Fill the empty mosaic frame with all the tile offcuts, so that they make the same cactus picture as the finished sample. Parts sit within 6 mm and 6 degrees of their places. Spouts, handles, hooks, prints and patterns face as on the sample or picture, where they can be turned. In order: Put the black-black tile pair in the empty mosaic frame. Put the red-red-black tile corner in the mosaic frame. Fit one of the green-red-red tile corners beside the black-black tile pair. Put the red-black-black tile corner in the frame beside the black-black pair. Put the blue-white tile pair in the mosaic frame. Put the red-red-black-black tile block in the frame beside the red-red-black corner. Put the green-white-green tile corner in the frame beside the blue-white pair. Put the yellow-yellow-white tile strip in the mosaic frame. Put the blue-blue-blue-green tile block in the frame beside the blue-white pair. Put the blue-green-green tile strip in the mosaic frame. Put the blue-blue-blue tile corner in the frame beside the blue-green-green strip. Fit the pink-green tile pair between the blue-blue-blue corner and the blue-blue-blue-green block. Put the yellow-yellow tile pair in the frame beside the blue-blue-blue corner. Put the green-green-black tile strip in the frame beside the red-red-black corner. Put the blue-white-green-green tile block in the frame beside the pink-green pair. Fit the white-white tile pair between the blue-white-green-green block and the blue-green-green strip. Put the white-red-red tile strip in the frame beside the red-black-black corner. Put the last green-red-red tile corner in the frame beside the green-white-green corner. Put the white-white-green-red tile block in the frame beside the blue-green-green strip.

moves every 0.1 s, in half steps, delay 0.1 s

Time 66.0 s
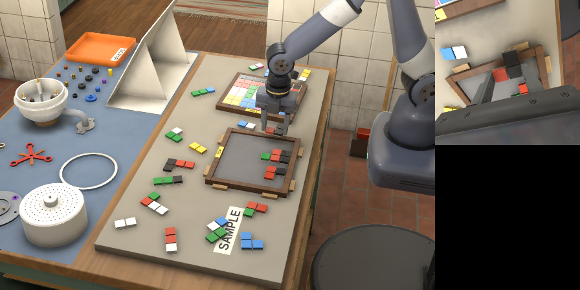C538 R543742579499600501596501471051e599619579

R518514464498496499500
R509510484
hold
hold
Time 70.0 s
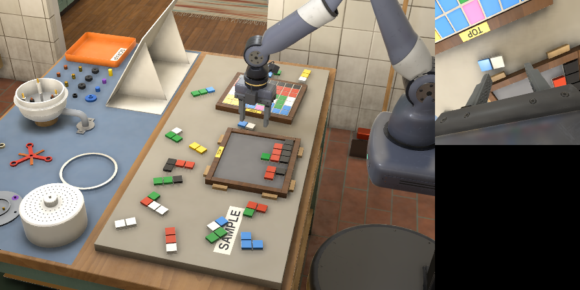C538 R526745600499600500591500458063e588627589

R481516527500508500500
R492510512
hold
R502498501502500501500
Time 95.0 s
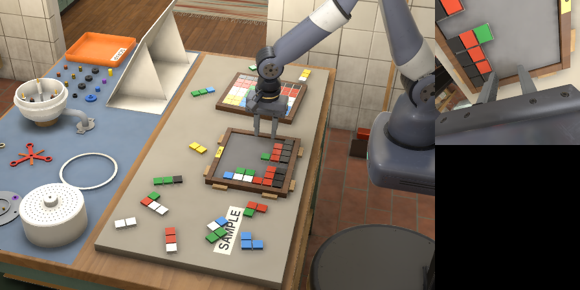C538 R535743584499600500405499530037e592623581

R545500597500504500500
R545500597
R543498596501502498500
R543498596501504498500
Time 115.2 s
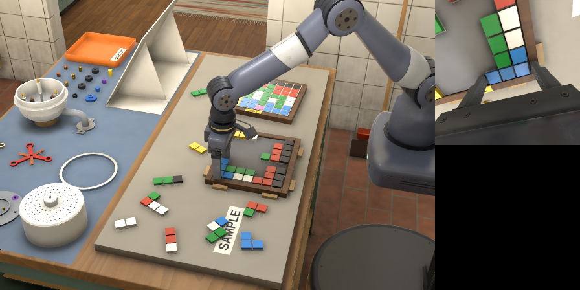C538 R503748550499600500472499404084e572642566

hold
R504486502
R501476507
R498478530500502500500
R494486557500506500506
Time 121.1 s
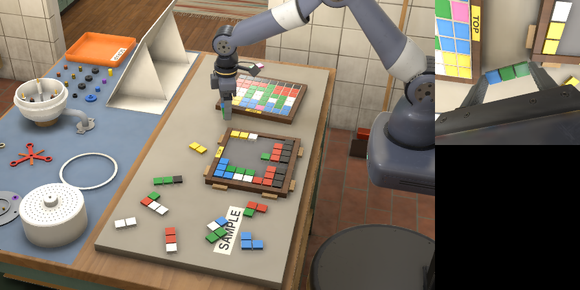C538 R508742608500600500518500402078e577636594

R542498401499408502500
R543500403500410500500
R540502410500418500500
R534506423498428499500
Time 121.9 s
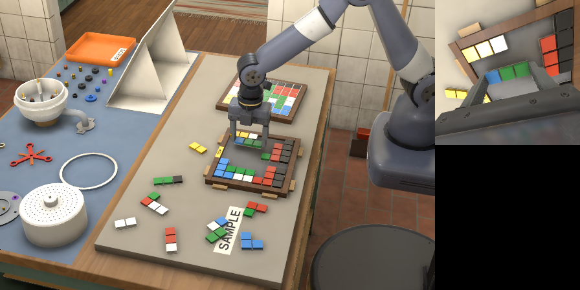C538 R522745573500600500596500471078e584629577

hold
hold
R502500501
R502504501499502502500
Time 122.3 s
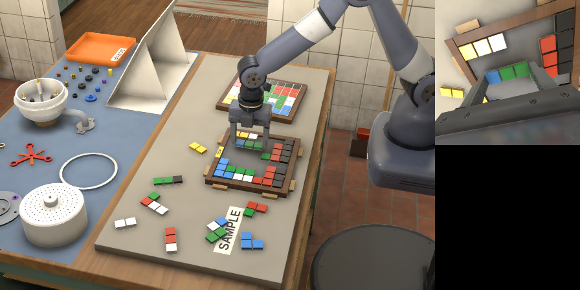C538 R522745572500600500596500473078e584629577

R502510501
R502512501
R500512500
R502508501
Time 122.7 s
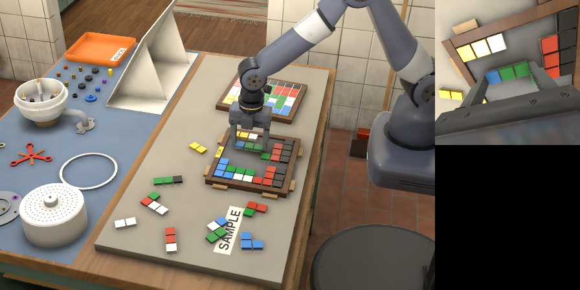C538 R522748572499600500596501472078e583630577

hold
hold
hold
R502498501500500500510
R502500501500500500506
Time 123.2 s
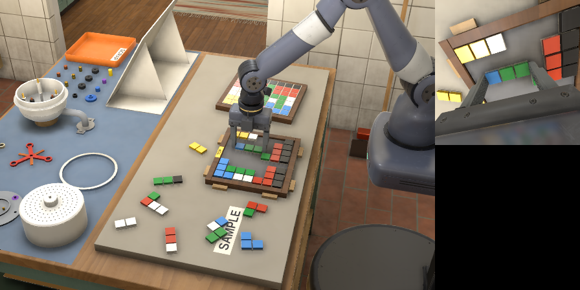C538 R522749572499600500596501472078e583630577

hold
hold
hold
hold
R502484501
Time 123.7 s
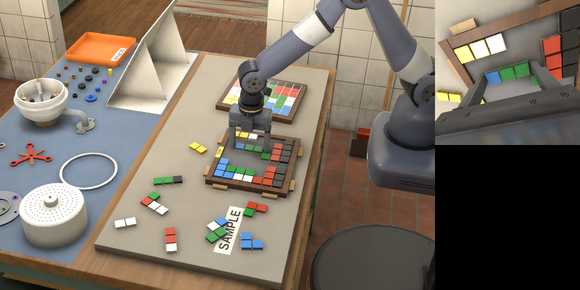C538 R522749572499600500596500472084e583630577

R501474498
R500476476500504500500
R499484449500512500480
R497490424500522500500
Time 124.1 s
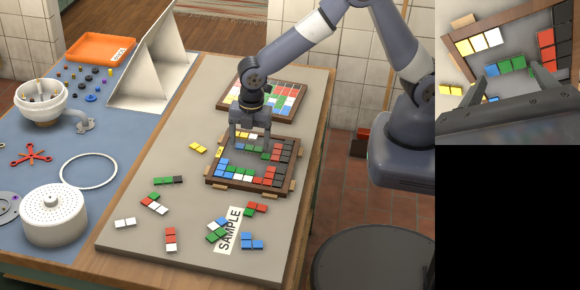C538 R522744567500600500595500468078e585629574

R495494408500534500500
R495498399500542500500
R495500397500546500500
R495500397500548500500
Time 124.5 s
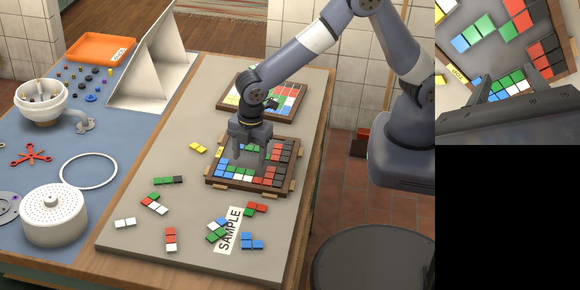C538 R520744545499600500582501442064e584631564

R495498397500550500500
R494498396499550502500
R495500397499550502500
R495500399498548499500
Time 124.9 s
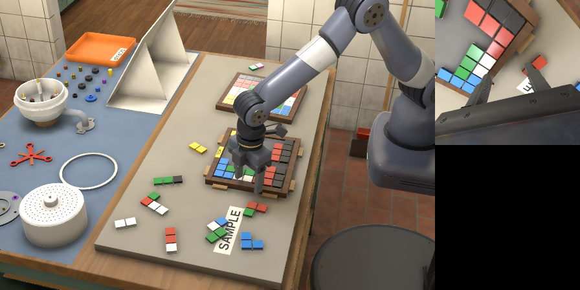C538 R519744525499600501559501419064e582635555

R495498399498548499500
R494498395499550502500
R495500399499548502500
R495506408499544502500
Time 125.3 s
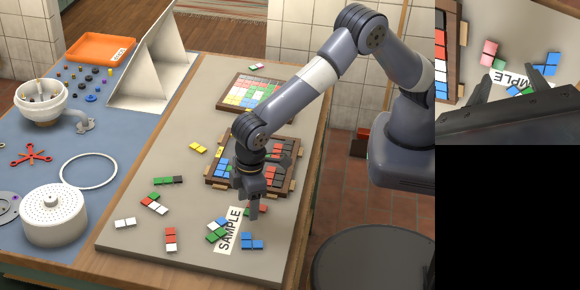C538 R517744499499600500521501402064e580645540

R497510424500538500500
R498512446498526499500
R499514467497516501500
R501510487499508502500
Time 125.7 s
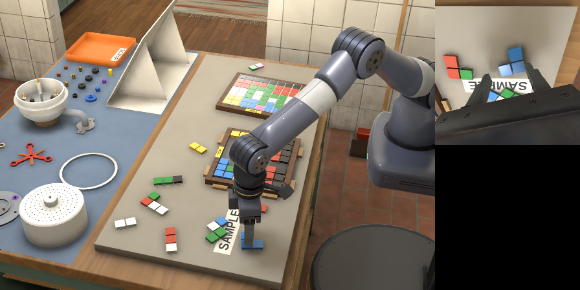C538 R517746487500600500501500400064e579653534

hold
hold
hold
hold
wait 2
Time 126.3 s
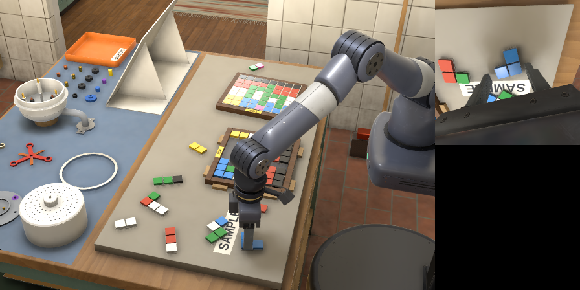C538 R517748486499600500499500400064e579654533

hold
R499506502498500499500
R497514501
R498516499
R500512500499500502500
R502508501
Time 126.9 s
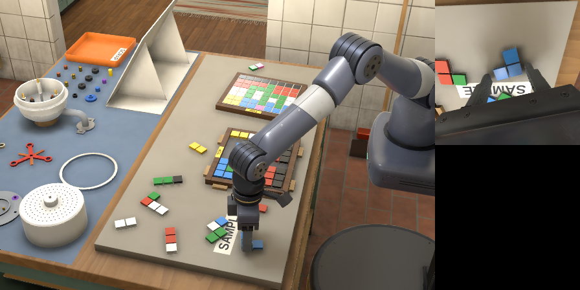C538 R516750486500600499499499400064e578656533

R504504502
hold
hold
R501498503500500500484
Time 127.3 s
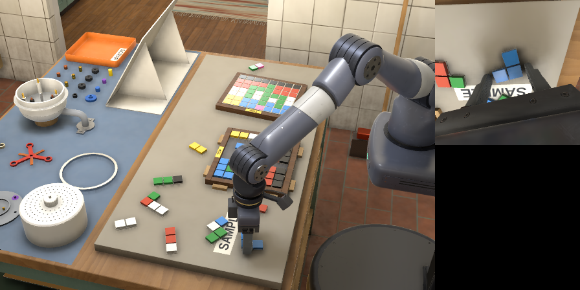C538 R516752486499600499499499400064e578656533

hold
hold
hold
hold
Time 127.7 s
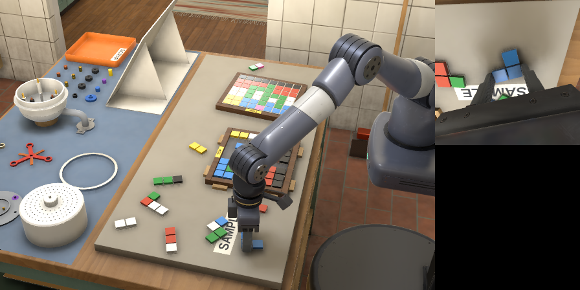C538 R516752486499600499499499400051e578656533

hold
R502486501
R501472503
R499460517
R498458539500502500500
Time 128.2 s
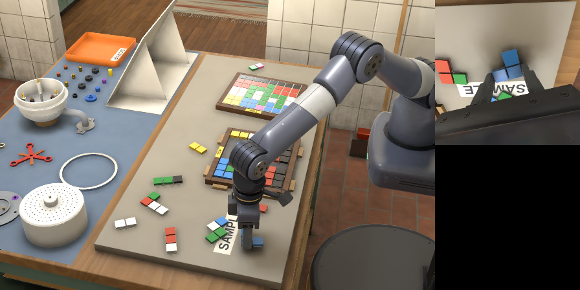C538 R516747487499600499499499400051e579653534

R496468568500506500500
R493480593500508500500
R492490606500508500500
R493494609500508500500
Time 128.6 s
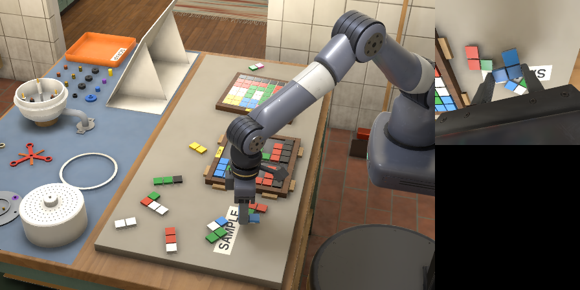C538 R514742503499600499495499400051e579646541

R493498609500510500500
R491498608500510500500
R493498609503510499500
R493498609503510499500
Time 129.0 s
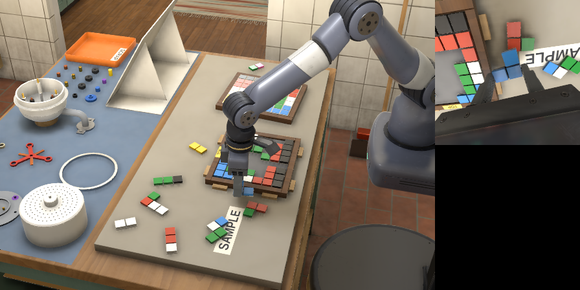C538 R512742529499600499487499401051e579638556

R492498606502510501500
R492498606500510500500
R493498609500510500500
R493500609500510500500
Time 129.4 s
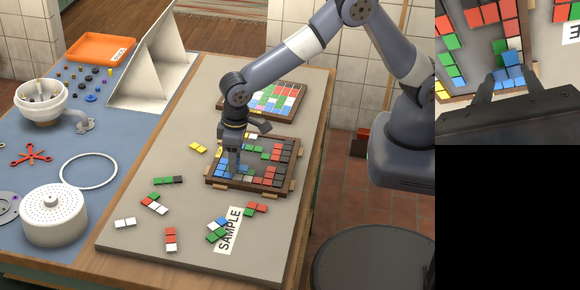C538 R510742553499600500479499402051e579635567

R494502596502508501500
R494504583502508501500
R496510562
R497512540500504500500
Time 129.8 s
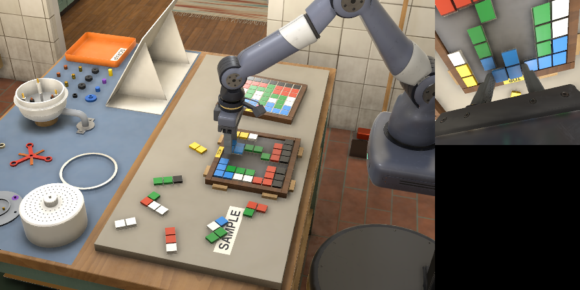C538 R509744571499600500474500403051e577635576

R501508518
R502502505
hold
hold
hold
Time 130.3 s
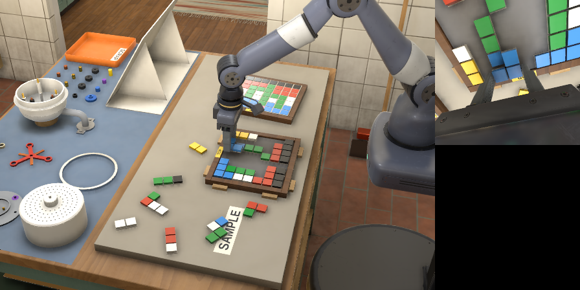C538 R509745573499600500473500404051e577636577

hold
R503498499
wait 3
R502502501
R502506501499498502500
R502510501
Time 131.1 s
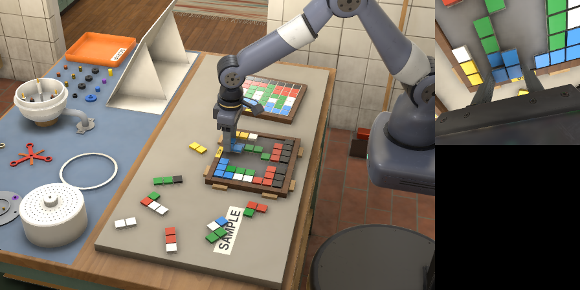C538 R509745573499600500473500404051e577636577

R504512502
R502510501
R502506501
R502502501
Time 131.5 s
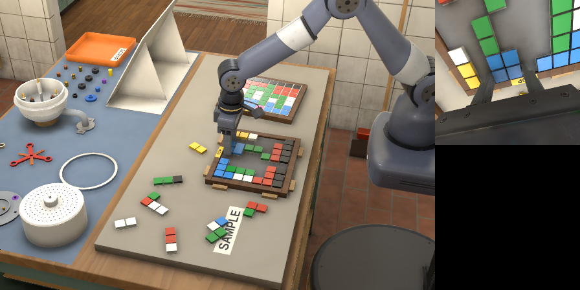C538 R509748573499600500474499403051e576637577

hold
hold
R502498501500500500510
R502498501500500500506
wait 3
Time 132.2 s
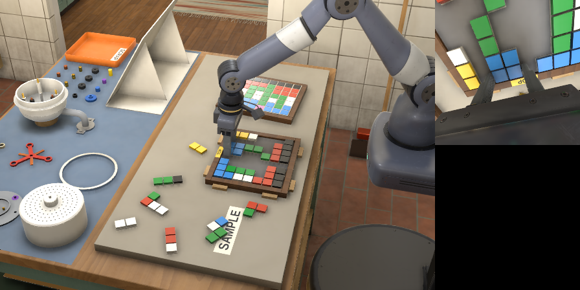C538 R509749573499600500474500403055e575637577

hold
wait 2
R502486501
R504474506
R507474527500502500500
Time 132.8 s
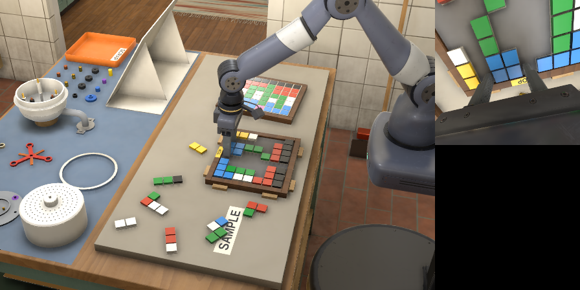C538 R509748573499600500474500403057e576637577

R514482552500504500506
R520490579500508500500
R523494596500512500500
R523498605500514500500
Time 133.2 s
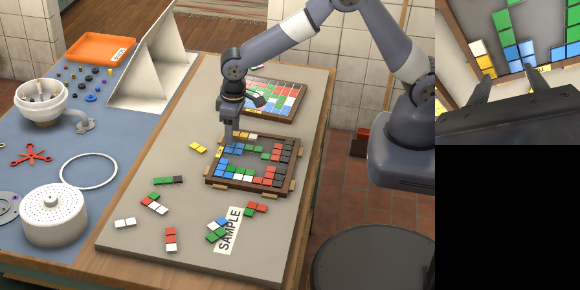C538 R511744583499600500471500404063e579633582

R524500603500518500500
R523498605500520500500
R524498603500520500500
R526498604503520499500
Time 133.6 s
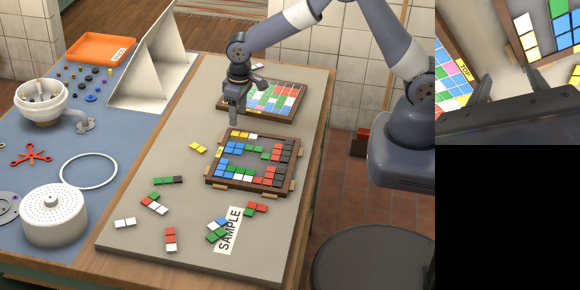C538 R516744608499600500457499410063e582632595

R525498605503522499500
R524498607500522500500
R523500605500520500500
R525500605501522498500
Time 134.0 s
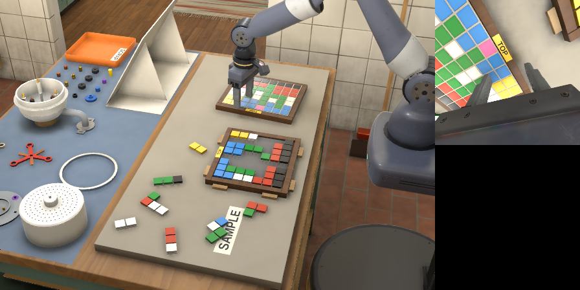C538 R521744628499600500445499417063e584633604

R524500603501520498500
R524498603500520500500
R524498603500520500500
R523498605502522501500
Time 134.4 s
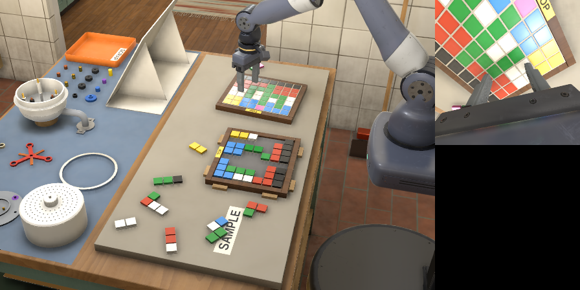C538 R526744651500600500432500426063e585637615

R524500603502522501500
R524500603500520500500
R522502602501518498500
R521504595501516498500
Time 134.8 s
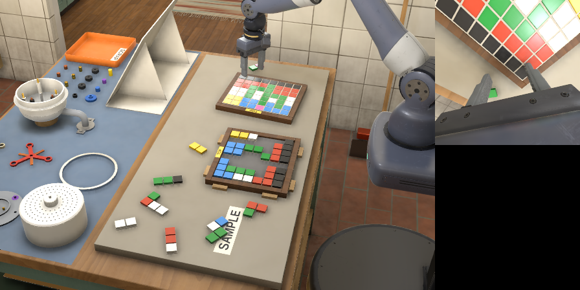C538 R531744674500600500421500438063e587643627

R518508578500512500500
R514512557500510500500
R510516533
R504510515502502501500
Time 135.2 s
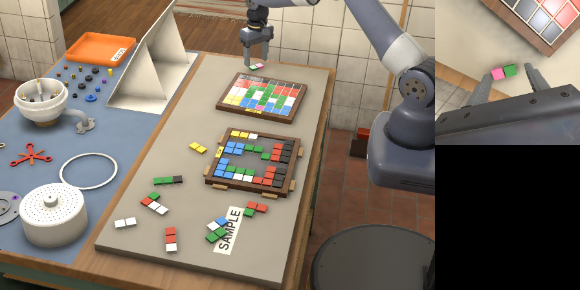C538 R535746692501600499415500447063e588652637

R503502503
hold
hold
hold
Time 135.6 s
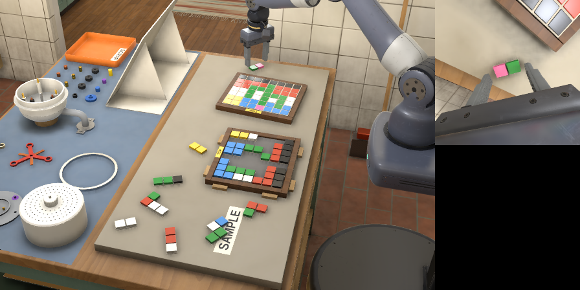C538 R536747694500600500415500447063e588653638

hold
R501498498
R499498497
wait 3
R505506498
R505512498
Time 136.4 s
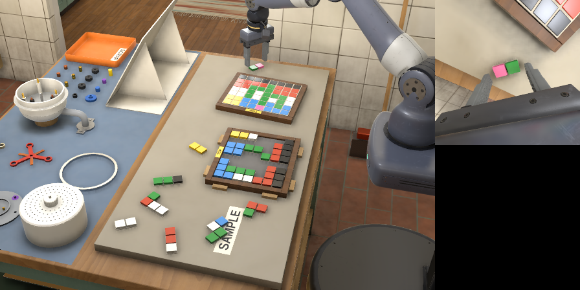C538 R535747694500600500415500447063e588653638

R505516498
R503514499
R503508499
hold
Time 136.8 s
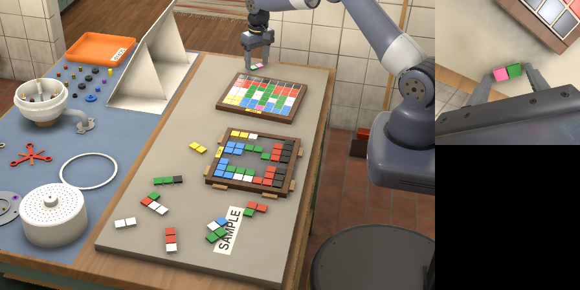C538 R536751693500600500415500447063e587654638

R501500498
R500500500502500501484
hold
hold
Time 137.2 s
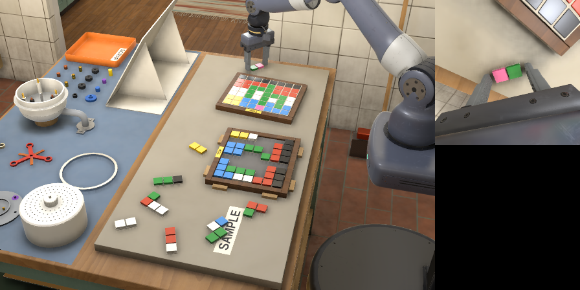C538 R536751693500600500415500447058e587654638

hold
hold
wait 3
R503484499
R502472496500498500500
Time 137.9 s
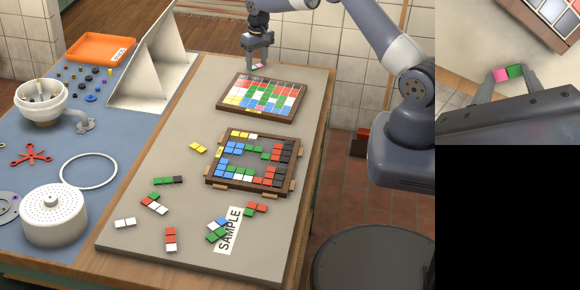C538 R536750693500600501415500447051e587653638

R499462482500494500500
R495460463500490500500
R488466433500482500500
R482480407498472499500
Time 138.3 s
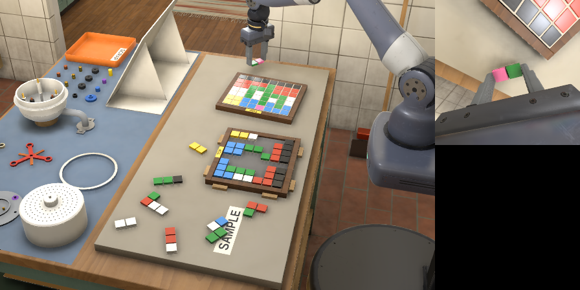C538 R535743688500600501418500442051e588649635

R481490395498460499500
R482496393500452500500
R482498393500446500500
R481498395500442500500
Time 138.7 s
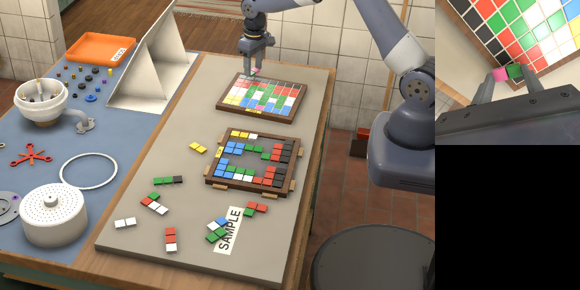C538 R530742666500600501440501420051e587639623

R480498393497440501500
R480498393497440501500
R481498395500440500500
R480498393500440500500
